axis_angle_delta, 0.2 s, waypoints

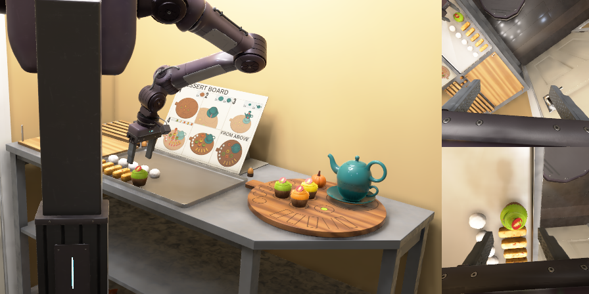R 352 -169 98, 18 17 -97, -67 74 0, 70. L 512 189 592, 0 0 -100, 0 100 0, 110. Base. Camera -1384 -116 665, 94 -17 -29, -16 -99 5

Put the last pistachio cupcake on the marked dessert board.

right position: 0.0 0.0 -2.7
left position: 0.0 0.0 0.0; rotation: -0.63 -0.78 0.02 0.1
base: 0.0 0.0 0.0
